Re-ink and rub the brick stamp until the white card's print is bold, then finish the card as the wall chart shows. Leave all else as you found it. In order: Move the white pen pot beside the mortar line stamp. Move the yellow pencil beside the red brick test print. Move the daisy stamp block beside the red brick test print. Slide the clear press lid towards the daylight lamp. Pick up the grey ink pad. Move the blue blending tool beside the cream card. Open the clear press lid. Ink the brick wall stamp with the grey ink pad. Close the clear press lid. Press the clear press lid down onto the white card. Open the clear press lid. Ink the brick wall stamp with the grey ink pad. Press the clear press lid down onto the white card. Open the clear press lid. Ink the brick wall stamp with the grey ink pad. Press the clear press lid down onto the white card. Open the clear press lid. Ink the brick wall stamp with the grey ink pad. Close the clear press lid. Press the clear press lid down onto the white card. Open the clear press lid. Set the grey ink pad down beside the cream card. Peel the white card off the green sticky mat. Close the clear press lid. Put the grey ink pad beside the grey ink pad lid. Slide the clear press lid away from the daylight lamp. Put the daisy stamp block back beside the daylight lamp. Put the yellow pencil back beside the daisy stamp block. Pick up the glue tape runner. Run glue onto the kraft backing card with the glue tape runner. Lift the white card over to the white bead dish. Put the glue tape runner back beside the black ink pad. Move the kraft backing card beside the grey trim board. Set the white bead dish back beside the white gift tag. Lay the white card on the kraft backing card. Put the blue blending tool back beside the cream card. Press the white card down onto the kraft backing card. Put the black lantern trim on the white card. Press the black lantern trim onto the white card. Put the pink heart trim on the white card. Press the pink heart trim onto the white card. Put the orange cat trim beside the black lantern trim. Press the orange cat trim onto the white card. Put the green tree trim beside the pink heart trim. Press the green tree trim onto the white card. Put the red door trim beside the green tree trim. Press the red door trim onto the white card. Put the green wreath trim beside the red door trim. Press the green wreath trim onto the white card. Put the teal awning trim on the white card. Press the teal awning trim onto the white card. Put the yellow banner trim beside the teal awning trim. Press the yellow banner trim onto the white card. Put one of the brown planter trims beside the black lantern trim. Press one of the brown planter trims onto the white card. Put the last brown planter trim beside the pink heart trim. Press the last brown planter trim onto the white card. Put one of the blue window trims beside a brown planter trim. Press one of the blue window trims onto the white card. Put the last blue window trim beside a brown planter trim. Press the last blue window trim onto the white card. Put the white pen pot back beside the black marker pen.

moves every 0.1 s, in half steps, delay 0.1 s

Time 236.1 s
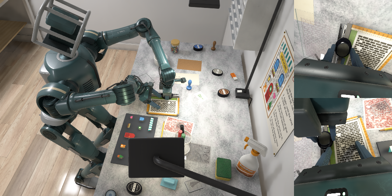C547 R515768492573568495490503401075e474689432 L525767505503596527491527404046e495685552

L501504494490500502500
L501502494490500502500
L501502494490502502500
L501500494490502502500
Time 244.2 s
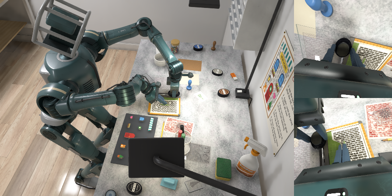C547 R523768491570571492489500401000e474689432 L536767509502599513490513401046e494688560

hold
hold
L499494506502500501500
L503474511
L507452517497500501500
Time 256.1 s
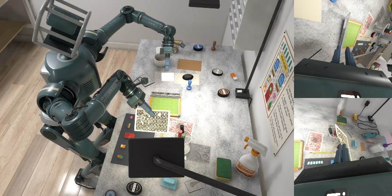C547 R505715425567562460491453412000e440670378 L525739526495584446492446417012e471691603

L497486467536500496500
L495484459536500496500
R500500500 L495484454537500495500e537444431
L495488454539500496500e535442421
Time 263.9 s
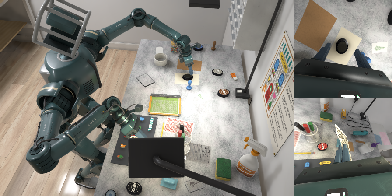C547 R500717390567562460491453412000e411687358 L561758547526597505518500402075e485688584

L498556499
L499548497
L501540498
L500536500
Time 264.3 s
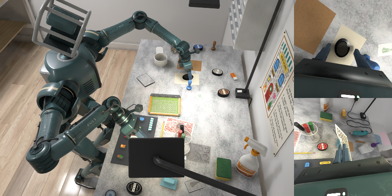C547 R500717390567562460491453412000e411687358 L561768547525597505518500402072e487692583

L500522500
hold
hold
L500498500500500500460
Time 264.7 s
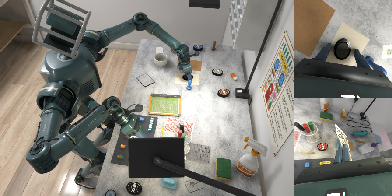C547 R500717390567562460491453412000e411687358 L561771547525597505518500402072e487694583

L499498502500500500460
L500500500500500500460
L500500500500500500460
L500500500500500500490
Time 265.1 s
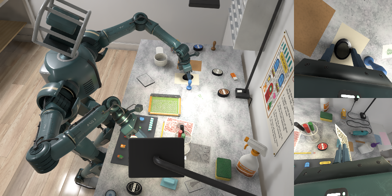C547 R500717390567562460491453412000e411687358 L561771547525597505518500402052e487693583

L500500500500500500490
L500500500500500500490
L500500500500500500490
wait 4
L500472500
L500440500
L501414498
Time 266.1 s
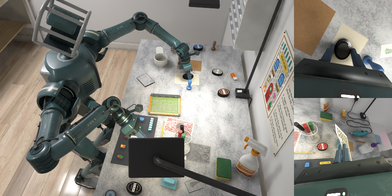C547 R500717390567562460491453412000e411687358 L561765547526597505518500402052e486691584

L501408494
L511414472500498500500e502460474
L523430444500496500500
R501500498 L532458418500494500500
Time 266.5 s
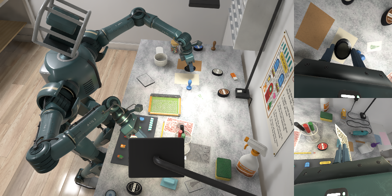C547 R500717391567562460491453412000e411688358 L564748541526597505519500402052e487684579

L536484406500494500500
L537500404500494500500
L536500411500494500500
L527500428
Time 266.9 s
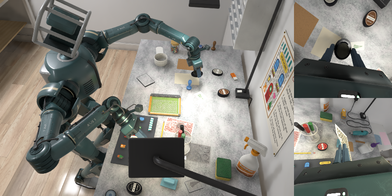C547 R500717390567562460491453412000e411687358 L571745522525597506524500403052e494686558

L520500449501496498500
L511500474
hold
L500500500498500499500
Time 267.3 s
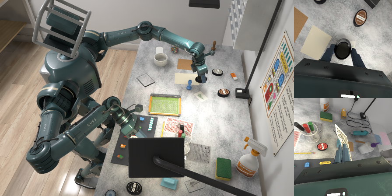C547 R500717390567562460491453412000e411687358 L574746515525597507525500403052e496688549

hold
hold
hold
L501498503
L501498507 B500500498
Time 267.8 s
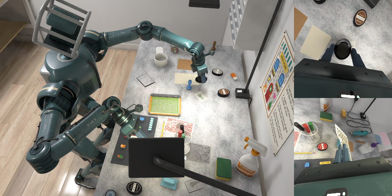C547 R500717390567562460491453412000e411688358 L574745515525597506525500403052e496688550

L500500509500498500500 B500501496
L499500511 B500501495
L498500512500498500500 B499501494
L497500514500498500500 B499501493
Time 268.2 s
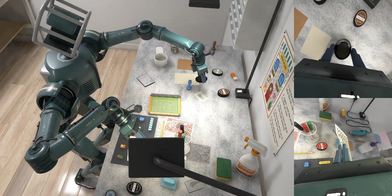C547 R499717389567562459490453412000e409688359 L574746516525597506525499403052e496687551

L498500517500496500500 B499502491
L498500521500496500500 B500502490
L497500523500496500500 B500502489
L496498525500494500500 B499502488
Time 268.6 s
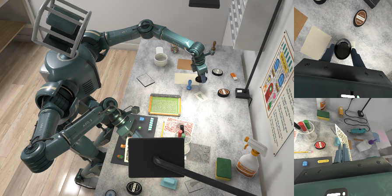C547 R496717387565562457487453413000e405688359 L574745515525597506525499403052e497687553

L497500528502494501500 B499503486
L497500530500494500500 B499503485
L497500532500494500500 B499503484
L495500536500494500500 B499503483
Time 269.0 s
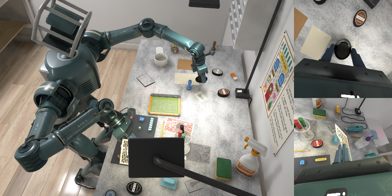C547 R491717384564562454484453413000e399688360 L574746515525597506525500403052e499686555

L494498537500492500500 B499503482
L496500538500492500500 B499503481
L495500540500492500500 B499504480
L494500542500492500500 B499504479
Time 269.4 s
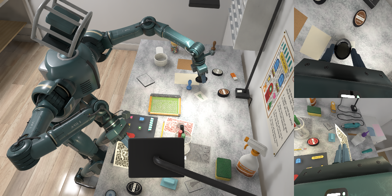C547 R484717380561562451478453414000e392688362 L574745515526596506525500403052e501685557

L494500545500492500500 B499504478
L494500545502492501500 B498504478
L494500546502492501500 B498504477
L493500548500490500500e490490536 B499504476
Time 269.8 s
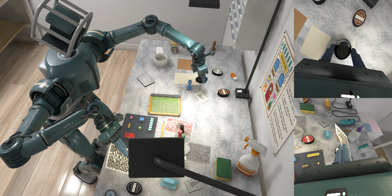C547 R477717377558562447473453416000e383688364 L574745515525597507525500403052e504684559

L494500549500490500500e487488536 B499505475
L494500549499490502500 B499505476
L493500551499490502500 B498505476
L492500553500490500500 B498504475
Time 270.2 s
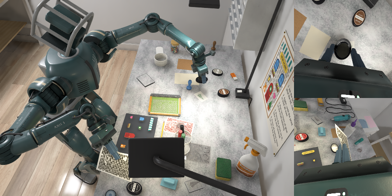C547 R468717374554562443467453418000e374688368 L574746514525597506525500403052e506683562

L493498551500490500500 B498504474
L492498550500490500500 B499505474
L493500551500490500500 B499505475
L494500554500490500500 B499505474
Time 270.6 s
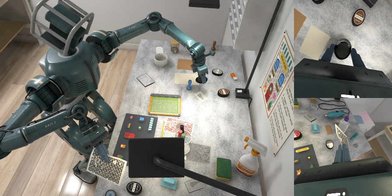C547 R458717370549562439461453421000e364688372 L575745514525597506525499403052e509683564

L492500553502490501500 B498505475
L492500550502490501500 B498505475
L493500551500490500500 B498504475
L494500549500490500500 B499504475
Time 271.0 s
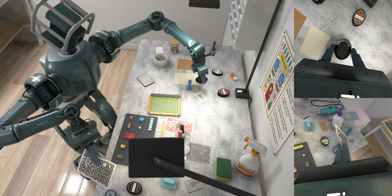C547 R450717369544562436455453424000e355688377 L574745514525597506524500403052e512683566

L493500548500490500500 B499505475
L494500549500490500500 B499505476
L494500549500492500500 B498504476
L494500546500492500500 B498504477
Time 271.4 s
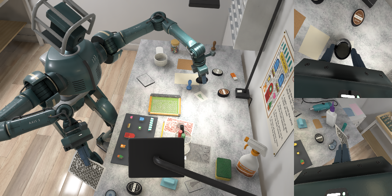C547 R441717367540562433450453427000e347687382 L574745513525597506524500403052e514685569

L494500545500492500500 B499504478
L494500545500492500500 B499504479
L495500543502492501500 B499504479
L495498540500492500500e489506528 B499504480
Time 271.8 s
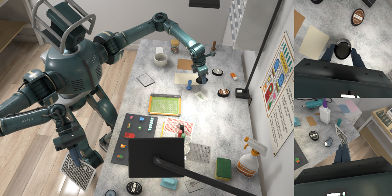C547 R432717366535562430446453430000e339687387 L574745513525597506523500403052e517687570

L496500538500492500500e487502529 B499503481
L497502535500492500500e490510527 B499503482
L496500534502492501500e491514525 B499503483
L495500531500494500500e491512525 B499503484
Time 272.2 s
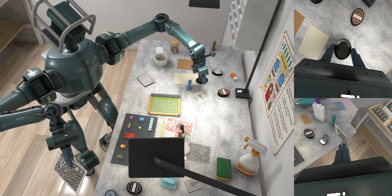C547 R425717366532562428442453433000e334687392 L574745512525597506524500403052e519689571

L496500529500494500500 B499503485
L497500528 B499503486
L499500524500496500500 B499502488
L499500522500496500500 B499502489
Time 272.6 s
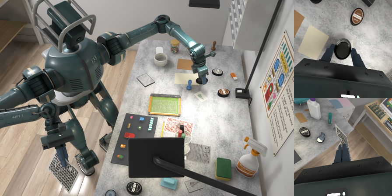C547 R420717366529562427439453436000e330687396 L574745512525597506523500403052e520692572

L499500520500496500500 B499502490
L498500517500496500500 B500502491
L497500514 B500501493
L499500511500498500500 B500501494
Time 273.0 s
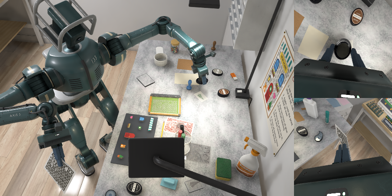C547 R417717366527562427438453438000e327687398 L574746512525597506523500403052e521694572

L500500509500498500500 B499501496
L499500506 B500501497
L500500504
hold
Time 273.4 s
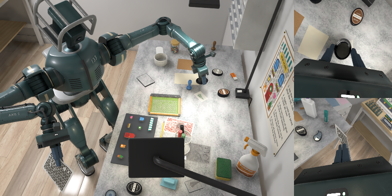C547 R415717366526562426437453438000e326687399 L575746512525597506523500403052e521695572

hold
hold
L519510515
L542520531e500516504
L563530547500498500500e504526500
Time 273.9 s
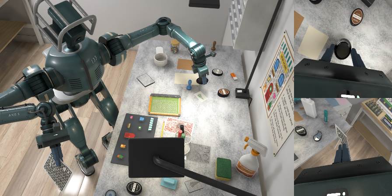C547 R415717366526562426437453438000e326687399 L577747514525597506523500403052e521696573

L574534553e504520497
L580536558
L580536558
L576536556501498498500
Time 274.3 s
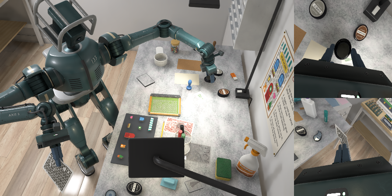C547 R415717366526562426437453438000e326687399 L593754525525597506524500403052e523699571

L570536548
L550544533
L528550519
L512548507
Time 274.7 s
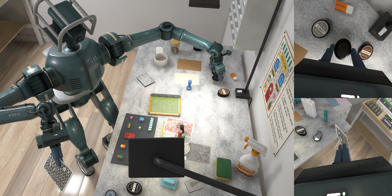C547 R416717366526562426437453438000e326687399 L605763534525597506525500403052e525700565

L504540502500500500500
L500530500
L498522499
L499512497
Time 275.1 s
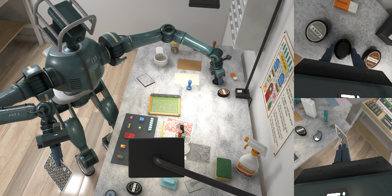C547 R415717366526562426437453438000e326687399 L606771535525597507525500403052e526702563

hold
L500506500
hold
L500506500499500502518
L500504500
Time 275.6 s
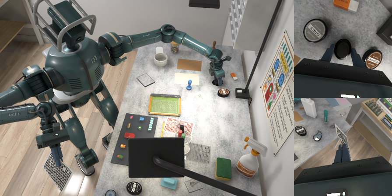C547 R415717366526562426437453438000e326687399 L606771535525597507525500403053e526702563

L500498500500500500500
hold
L500498500
hold
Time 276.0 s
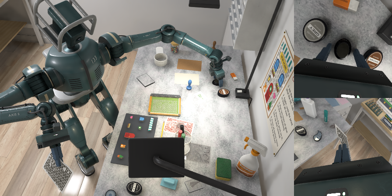C547 R415717366526562426437453438000e326687399 L606771535525597506525500403070e526702563

hold
L500474500
L495448497500500500506
L476440481
L455448465
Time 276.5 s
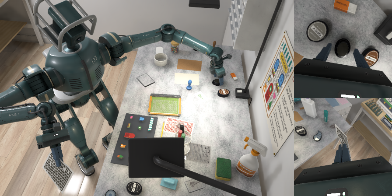C547 R415717366526562426437453438000e326687399 L605764534525597506525500403076e525700566

L437462448
L424476439
L417480434
L417482434
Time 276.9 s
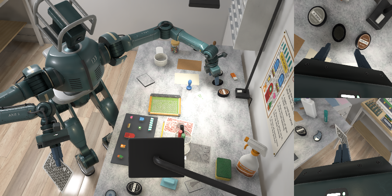C547 R415717366526562426437453438000e326687399 L591757523525597507525500403076e523700571

L417482434
L417482435
L414484436
L410488439
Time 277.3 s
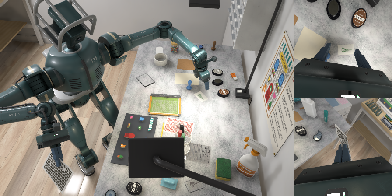C547 R416717366526562426437453438000e326687399 L574753509526596507525500403076e523699570

L406494448501508503500
L399498456500516504500
L397504464500522504500e500490496
L396508470500524504500
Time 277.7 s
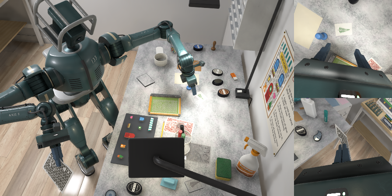C547 R415717366526562426437453438000e326687399 L554751499525597505518500402076e524698569

L395510472500524504500
L396510474502522505500
L402510475502522505500
L409510479500520504500
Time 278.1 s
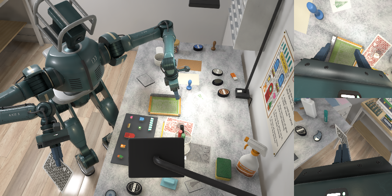C547 R415717366526562426437453438000e326687399 L532753493523597502501501400076e525696566

L428508482500516504500
L450504487500512504500
L474504493
hold
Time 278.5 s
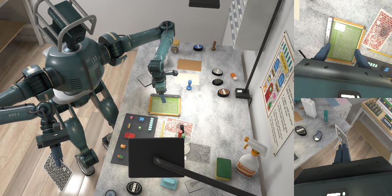C547 R415717366526562426437453438000e326687399 L519754489521598499490501400076e526695562

hold
hold
hold
L504526502
L505550503e501506498
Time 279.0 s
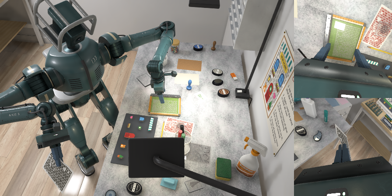C547 R415717366526562426437453438000e326687399 L518755489521598499490501400076e526696562

L507558504
L506550501
L504542502
L502532501
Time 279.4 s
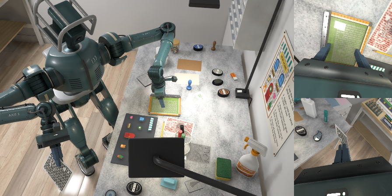C547 R415717366526562426437453438000e326687399 L520766490520598499490501400076e527698561

hold
L500510500
hold
hold
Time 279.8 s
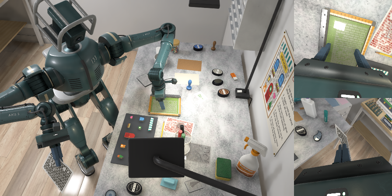C547 R415717366526562426437453438000e326687399 L520768490521598499490501400075e527698561

L517508498501506498500
L535508494502514496500
L546508490500518496500
L546506490501516494500
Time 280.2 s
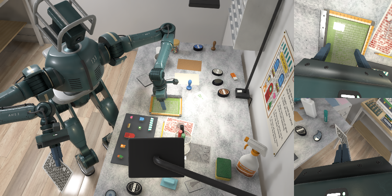C547 R415717366526562426437453438000e326687399 L524768489522597497484501401076e526699562

L544506489501514494500
L545506488499512493500
L545506488499508493500
L544506489501502494500
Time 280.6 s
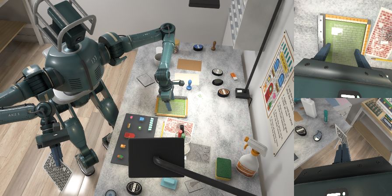C547 R415717366526562426437453438000e326687399 L532768486526596494474500403076e526699562

L544506489501500494500
L544506489499500493500
L543506491499500493500
L539506491501500494500e503490486
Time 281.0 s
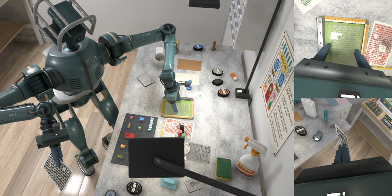C547 R415717366526562426437453438000e326687399 L541768484530595492473501404076e527699561

L525506495e503494490
Le502500492
hold
L504506502501498498500
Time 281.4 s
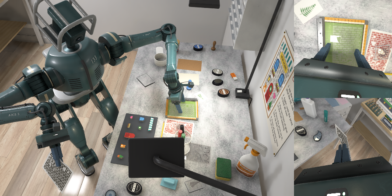C547 R415717366526562426437453438000e326687399 L545768482531595492473501404076e527698560

hold
hold
hold
L501510503
L502512501500502500500
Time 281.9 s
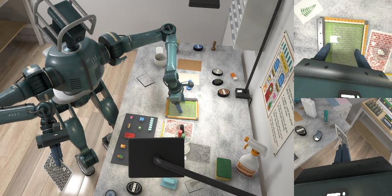C547 R415717366526562426437453438000e326687399 L545768482532594492473500404076e527698560

L508512493500512500500
L516512486500520500500
L528512485500516500500
L535512489500508500500
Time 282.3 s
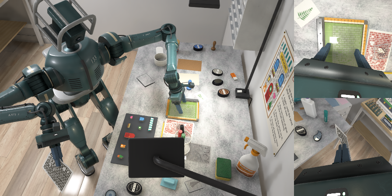C547 R415717366526562426437453438000e326687399 L547768480532594488465500406076e527698559

L540510492499502497500
L542510493
L544510494497500496500
L544510494498500495500
